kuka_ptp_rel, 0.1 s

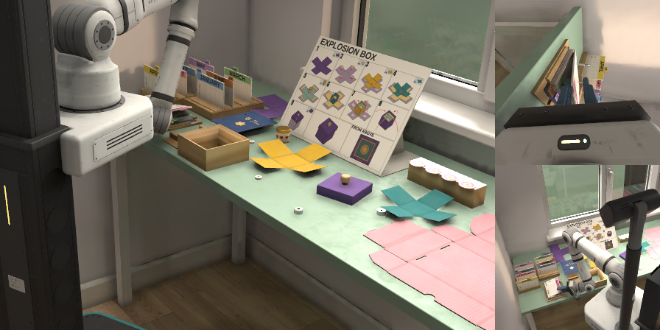R joints 2 75 134 140 98 -116, 478 128 23, 75 61 -25, 11 25 96, 20. Torso joints 575. Base. Camera -1118 -1030 713, 81 43 -40, 47 -88 3

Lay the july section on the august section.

PTP_REL {A1 0.30, A2 0.09, A3 0.10, A4 -3.34, A5 -1.06, A6 -1.46}
